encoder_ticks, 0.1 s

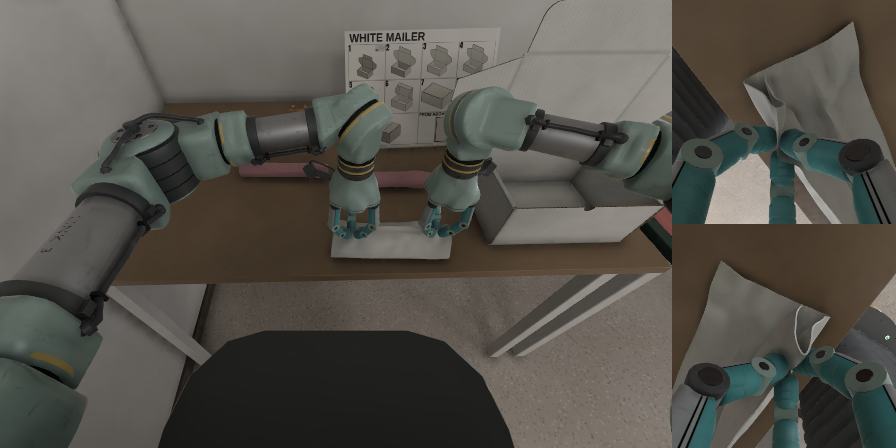R joints 87 42 -90 106 124 -109 -83, 478 -204 72, -3 0 -100, -100 -3 3, 4, tips 0 -5 145, 10 8 147, -10 8 147. L joints 84 8 -84 90 -134 117 44, 473 -32 73, -3 0 -100, 100 3 -3, 5, tips 0 5 145, 9 -8 147, -11 -8 147. Torso joints 305. Base. Head 0 50. Camera 103 -1 535, 64 0 -77, 0 -100 0
3042,2526,1028,3252,3462,804,1106,4,0,-5,145,10,8,147,-10,8,147,3001,2138,1089,3071,524,3379,2550,5,0,5,145,9,-8,147,-11,-8,147,305,0,0,2048,2048,2617

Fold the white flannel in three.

3031,2509,1030,3206,3471,798,1074,1,0,-1,143,11,6,147,-10,6,147,2993,2134,1086,3028,536,3373,2522,0,0,1,143,11,-6,147,-11,-6,146,305,0,0,2048,2049,2617
